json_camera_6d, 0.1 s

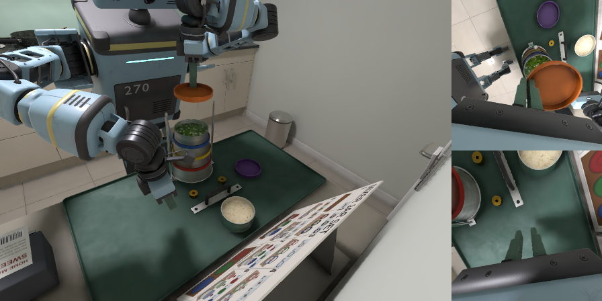R -146 134 595, 13 72 68, 48 56 -68, 18. L -99 -207 682, -8 80 60, 14 60 -78, 4. Base. Camera 572, 9 -80 -59
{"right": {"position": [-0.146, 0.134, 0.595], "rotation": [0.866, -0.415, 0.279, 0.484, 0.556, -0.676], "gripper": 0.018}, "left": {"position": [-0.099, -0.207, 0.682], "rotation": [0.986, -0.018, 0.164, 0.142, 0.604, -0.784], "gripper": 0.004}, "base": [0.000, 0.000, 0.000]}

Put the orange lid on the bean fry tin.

{"right": {"position": [-0.145, 0.134, 0.594], "rotation": [0.866, -0.415, 0.279, 0.484, 0.555, -0.676], "gripper": 0.018}, "left": {"position": [-0.111, -0.166, 0.702], "rotation": [0.986, -0.015, 0.167, 0.143, 0.599, -0.788], "gripper": 0.000}, "base": [0.000, 0.000, 0.000]}
